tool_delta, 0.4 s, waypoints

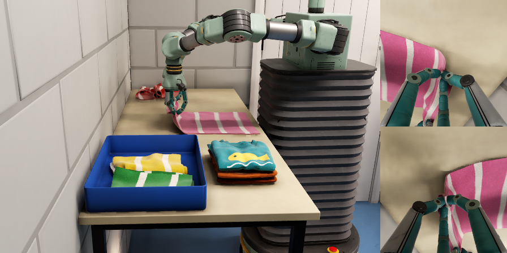R -72 420 1670, 0 100 0, 77 0 -64, 5, tips 0 -4 146, 11 8 146, -12 7 146. L -58 419 1461, 0 100 0, -65 0 -76, 5, tips 0 3 145, 11 -9 146, -13 -8 144. Base. Camera 506, 0 31 95, 100 -1 0

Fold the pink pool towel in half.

R526527469500501500537t500531475i462476463m538478465 L529477468500500499533t500470476i462524464m533520470 B500500500
